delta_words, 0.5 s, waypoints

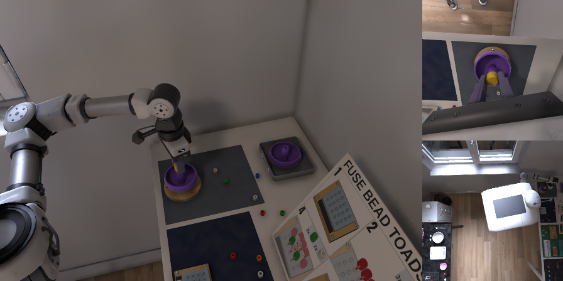R -143 672 623, 0 100 0, -47 0 88, 25. Base. Camera 764, -5 68 73, 100 8 0

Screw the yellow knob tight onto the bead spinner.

R left 1 cw 66 close 8 B500500500
